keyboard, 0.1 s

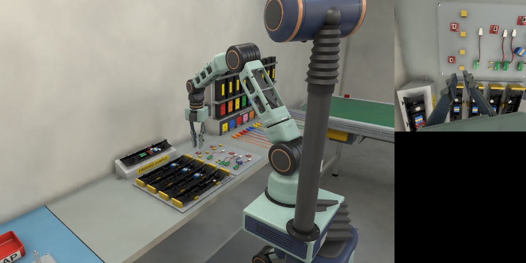R -17 567 1271, 0 100 0, 91 0 -42, 20. Base. Camera 1448, -1 37 93, 100 3 0

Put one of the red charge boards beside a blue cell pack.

> f2 w12 e4
